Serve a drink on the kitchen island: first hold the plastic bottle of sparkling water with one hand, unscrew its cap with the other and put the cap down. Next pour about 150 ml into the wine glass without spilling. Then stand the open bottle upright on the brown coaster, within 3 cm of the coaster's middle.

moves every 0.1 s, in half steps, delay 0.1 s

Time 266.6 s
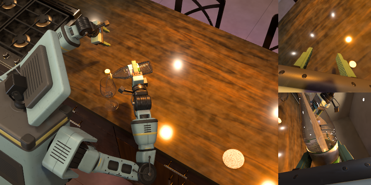C556 R475867541480501598507400503059e484901418 L440884602542582538506539408066e351874560

R500498500502500499500
R500496500
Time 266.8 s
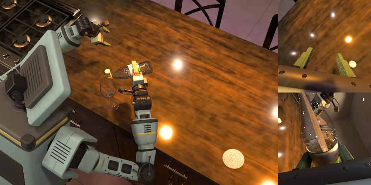C556 R475867541481501598507400503059e484901418 L440884602542582538506539408066e351874560

hold
hold
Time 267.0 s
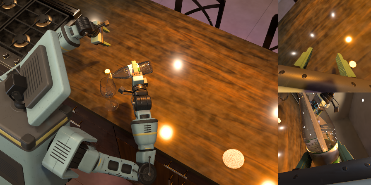C556 R475867541481501598507400502059e484901418 L440884602542582538506539408066e351874560

R500498500501500498500
hold
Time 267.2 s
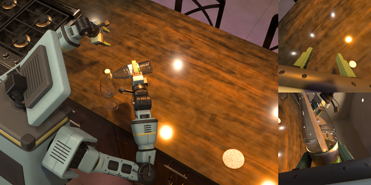C556 R475867541481501598507400502059e484901418 L440884602542582538506539408066e351874560

hold
hold
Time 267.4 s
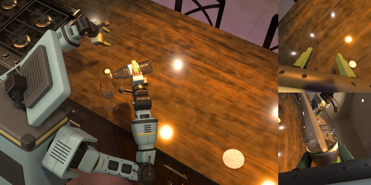C556 R475867541481501598506400502059e484901418 L440884602542582538506539408066e351874560

R498498499
R498496499501500498500
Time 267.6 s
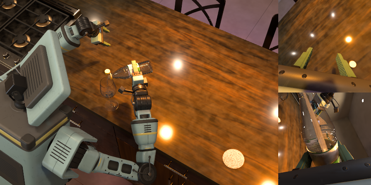C556 R475867541481501598506400502059e484901418 L440884602542582538506539408066e351874560

hold
hold
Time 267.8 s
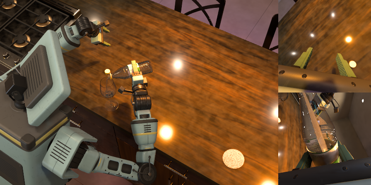C556 R475867541481501598505400502059e484901418 L440884602542582538506539408066e351874560

hold
R501496498501500498500
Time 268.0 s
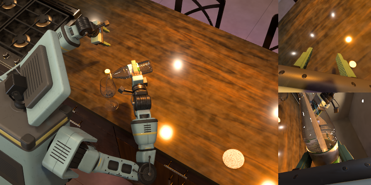C556 R475867541481501598505400502059e484901418 L440884602542582538506539408066e351874560

R502496499501500496500
R500496500501500496500
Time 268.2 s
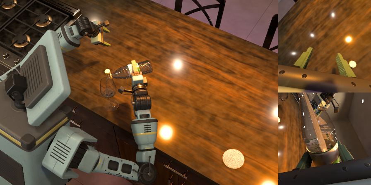C556 R475866541481501598505400501059e484901418 L440884602542582538506539408066e351874560

hold
R500498500
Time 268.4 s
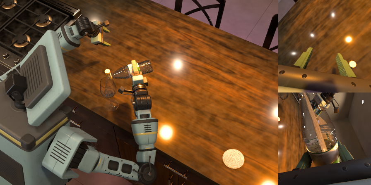C556 R475866541481500598503400501059e485901418 L440884602542582538506539408066e351874560

R500498500501500498500
hold
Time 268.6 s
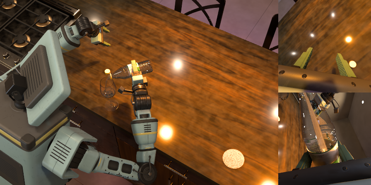C556 R475866541480500598503400501059e485901418 L440884602542582538506539408066e351874560

R500498500
hold
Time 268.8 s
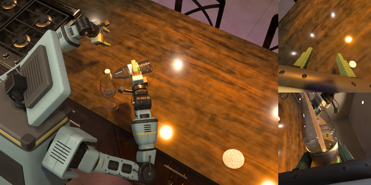C556 R475866541481500598502400501059e485901418 L440884602542582538506539408066e351874560

R500498500
R500496500501500498500
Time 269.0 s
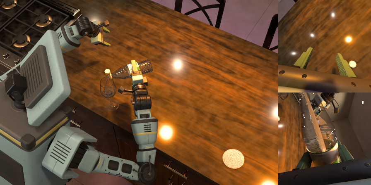C556 R475866541481500598502400501059e485901418 L440884602542582538506539408066e351874560

hold
hold
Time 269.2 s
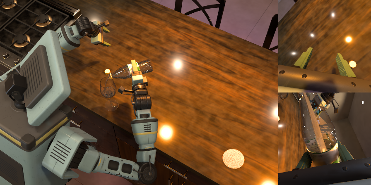C556 R475866541481500598501400501059e485901419 L440884602542582538506539408066e351874560

hold
R500498500501500498500
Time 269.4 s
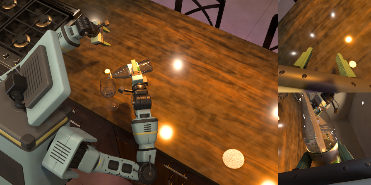C556 R475866541481500598501400501059e485900419 L440884602542582538506539408066e351874560

hold
hold
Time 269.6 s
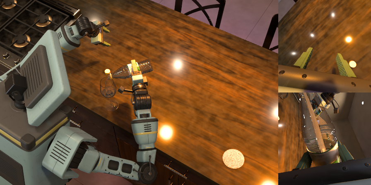C556 R475865541481500598501400500059e485900419 L440884602542582538506539408066e351874560

hold
R499498498
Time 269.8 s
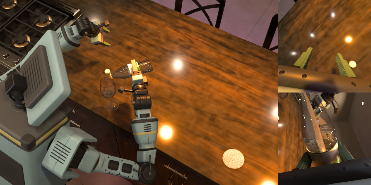C556 R475865541481500598500400500059e485900419 L440884602542582538506539408066e351874560

R499498498501500498500
R500498500
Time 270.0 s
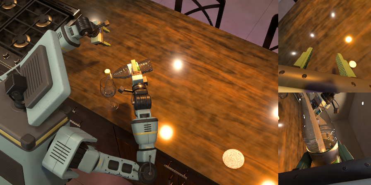C556 R475865541481500598500400500059e485900418 L440884602542582538506539408066e351874560

hold
R500498500
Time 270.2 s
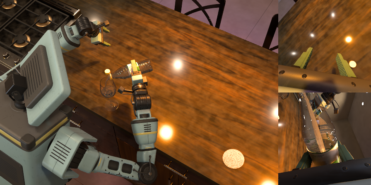C556 R475865541481500598499400500059e485900418 L440884602542582538506539408066e351874560

R498498499501500498500
R498496499
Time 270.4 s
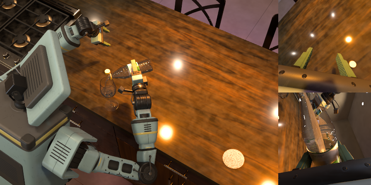C556 R475865541481500598499400500059e485900418 L440884602542582538506539408066e351874560

hold
hold
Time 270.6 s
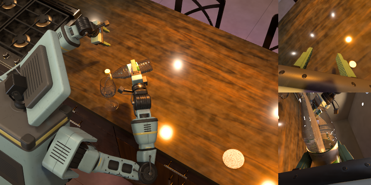C556 R475865541481500598498400500059e485900419 L440884602542582538506539408066e351874560

R500498500
R500498500501500498500
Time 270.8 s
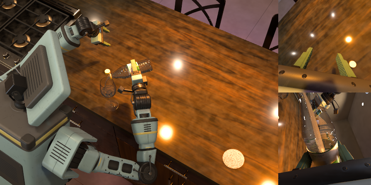C556 R475865541481500598498400500059e485900419 L440884602542582538506539408066e351874560

R500498500
R500498500
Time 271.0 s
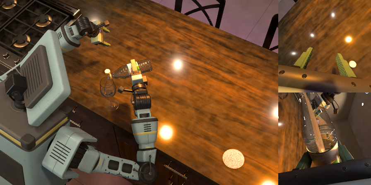C556 R475865541481500598498400500059e485900419 L440884602542582538506539408066e351874560

hold
R500498500501500498500
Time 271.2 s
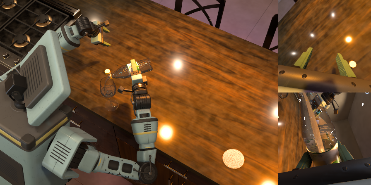C556 R475864541481500598498400500059e485900419 L440884602542582538506539408066e351874560

hold
R500498500
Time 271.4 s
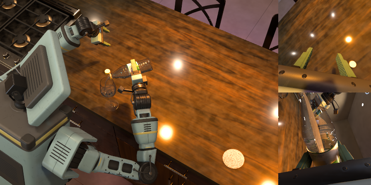C556 R475864541481500598497400499059e485900419 L440884602542582538506539408066e351874560

hold
R499498498
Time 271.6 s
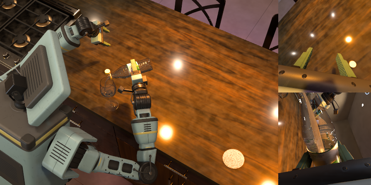C556 R475864541481500598497400499059e485900419 L440884602542582538506539408066e351874560

R499496498502498499500
hold
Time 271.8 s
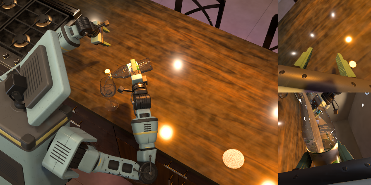C556 R475864541481500598497400499059e485900419 L440884602542582538506539408066e351874560

R500498500501500498500
hold
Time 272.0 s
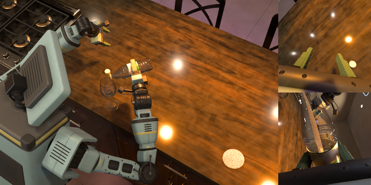C556 R475864541480499598496400498059e486899418 L440884602542582538506539408066e351874560

R499498502
hold
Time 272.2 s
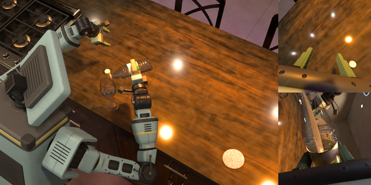C556 R475864541480499598496400498059e486899418 L440884602542582538506539408066e351874560

hold
hold
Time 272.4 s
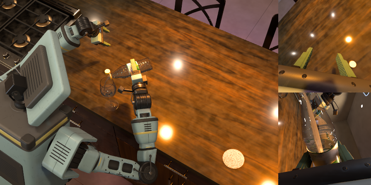C556 R475864541480499598496400498059e486899419 L440884602542582538506539408066e351874560

R499498498501500498500
hold
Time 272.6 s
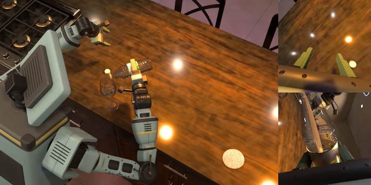C556 R475864541480499598495400498059e486899419 L440884602542582538506539408066e351874560

R500506500498500506500
R502516501496500513500
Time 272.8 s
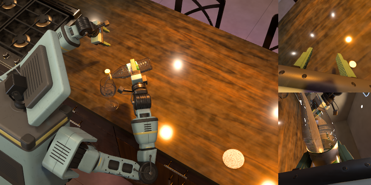C556 R474863541480499598495400498059e486899418 L440884602542582538506539408066e351874560

R502522501491500522500
R502522501489500528500
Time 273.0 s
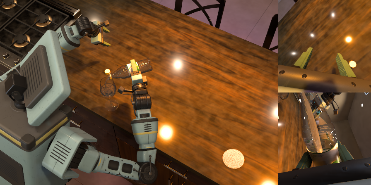C556 R475865541480500598499400500059e485900418 L440884602542582538506539408066e351874560

R500518500490500526500
R501516498491502524500
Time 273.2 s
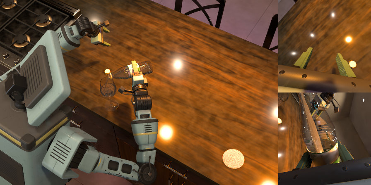C556 R475868541480502598510401504059e484901418 L440884602542582538506539408066e351874560

R513512500490502526500
R526508497489500530500
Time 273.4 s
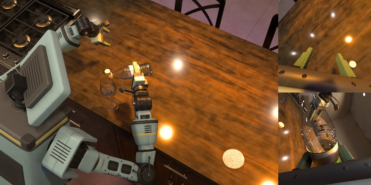C556 R475870541480503598519402507059e483902418 L440884602542582538506539408066e351874560

R538506491488500532500
R544508484488500532500
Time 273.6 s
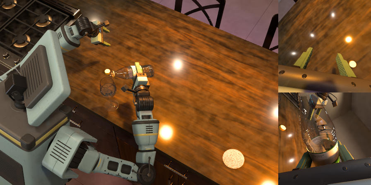C556 R478871541479505598531406512059e484902418 L439884602542582538506539408066e351874560

R551512478489502530500
R557514471489506530500
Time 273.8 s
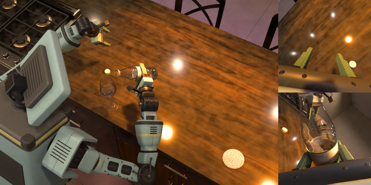C556 R482872539479507597543411516059e484901416 L440884602542582538506539408066e351874560

R560514466491512531500
R563514463491516529500e498496464
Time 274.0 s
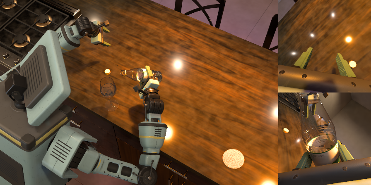C556 R489873536480509598553417519059e485900413 L440884602542582538506539408066e351874560

R567514457491518529500
R568514454493518529500
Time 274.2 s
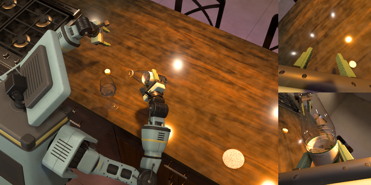C556 R496875532484510598563425518059e485899409 L440884602542582538506539408066e351874560

R571514452495516530500
R574514449495516530500
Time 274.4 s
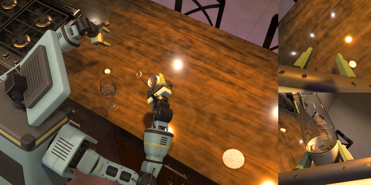C556 R503877527490511599573433515059e485898405 L440884602542582538506539408066e351874560

R575514445495516530500
R576514441495518530500
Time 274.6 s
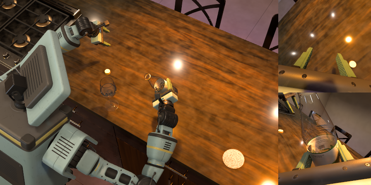C556 R511878521494512599581442512059e485897400 L440884602542582538506539408066e351874560

R576512441498518529500
R579512438498518529500
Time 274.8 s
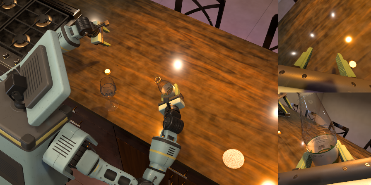C556 R520880515499514599588452507059e484896396 L440884602542582538506539408066e351874560

R580512436500518529500
R580510434500518529500
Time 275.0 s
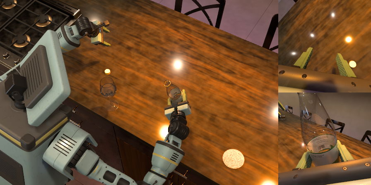C556 R528881508504515599593462502059e484895393 L440884602542582538506539408066e351874560

R580510434502518530500e496496486
R581508432502518528500e497498489
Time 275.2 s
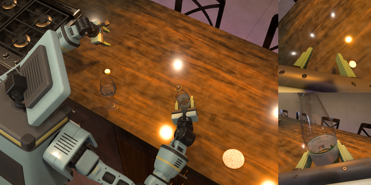C556 R537882501509515598596473495059e483893390 L440884602542582538506539408066e351874560

R579510432504518528500 L500500500
R579508432504518528500
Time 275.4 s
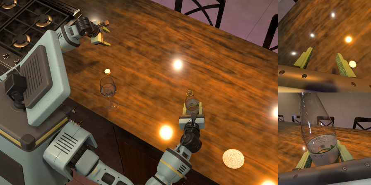C556 R546883493514515598598484489059e483893389 L440884602542582538506539408066e351874560

R576504433503520518500
R577508431502520509500
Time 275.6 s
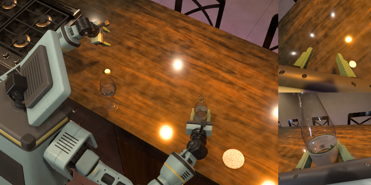C556 R555884486519515597598495482059e483892388 L440884602542582538506539408066e351874560

R578510429501522504500
R580508428500522500500
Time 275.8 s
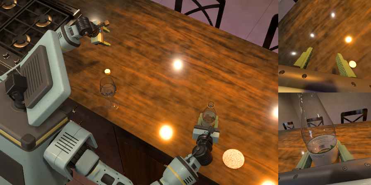C556 R563885478525516596597499475059e484891387 L440883602542582538506539408066e351874560

R578510427500524500500
R578512427500526500500
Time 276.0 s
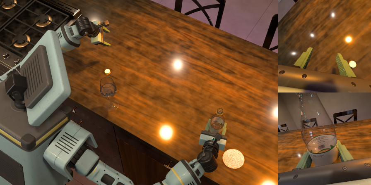C556 R572886470533516593594499467059e484890387 L440884602542582538506539408066e351874560

R573518432500528500500
R562522439500528500500
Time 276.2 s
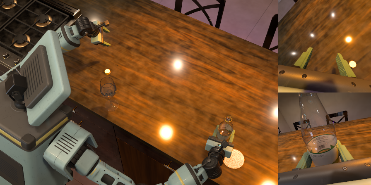C556 R580888462541515590591500458059e485889387 L440884602542582538506539408066e351874560

R547524454500524500500
R533526468500520500500
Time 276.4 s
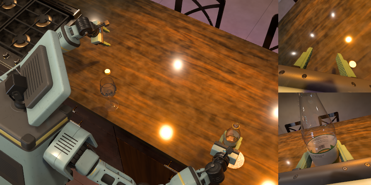C556 R587890455550515585586500449059e485889388 L440884602542582538506539408066e351874560

R518526482
R509526490
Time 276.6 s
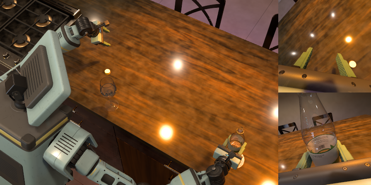C556 R592894451558515580581500442059e485890389 L440884602542582538506539408066e351874560

R503514497
hold
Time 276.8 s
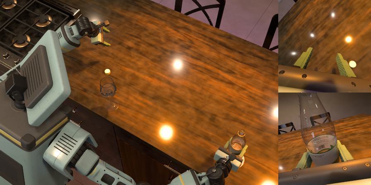C556 R592896450558515580581500442059e485891389 L440884602542582538506539408066e351874560

hold
hold
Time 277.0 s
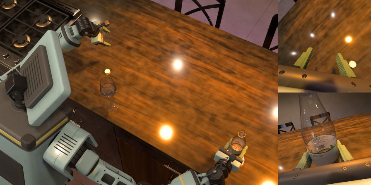C556 R592897450558515580581500442059e485891390 L440884602542582538506539408066e351874560

hold
R499506498
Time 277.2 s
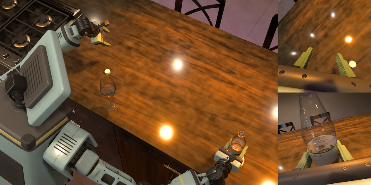C556 R592897450558515580581500442059e485891390 L440884602542582538506539408066e351874560

R498512493
R498518493500502500500
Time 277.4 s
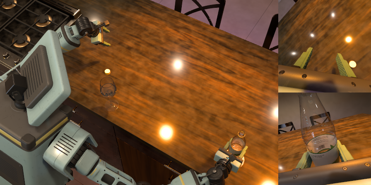C556 R592898450558515580581500442059e485892390 L440884602542582538506539408066e351874560

R499520496
R500520500
